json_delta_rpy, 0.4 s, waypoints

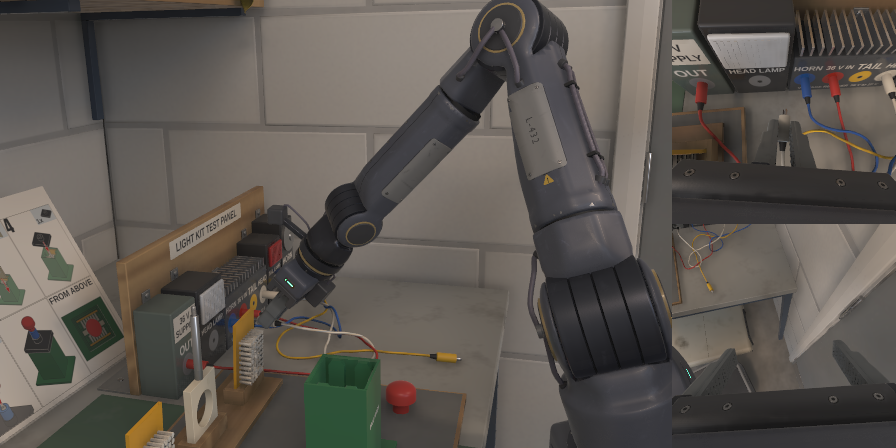R 431 -79 1165, 36 52 -78, 89 -43 13, 110. L 361 598 896, 24 58 -78, 92 -38 0, 12. Base. Camera -634 442 1318, 96 5 -27, 5 -100 -2

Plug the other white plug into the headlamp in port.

{"right": {"position": {"x": 0.1, "y": 0.5, "z": 0.3}}, "left": {"position": {"x": -17.6, "y": 42.7, "z": -23.9}, "rotation": {"roll": 0.0, "pitch": 0.5, "yaw": 8.3}, "grip": 0.00}, "base": {"forward": 0.1, "left": 0.1, "turn_left": 0.0}}
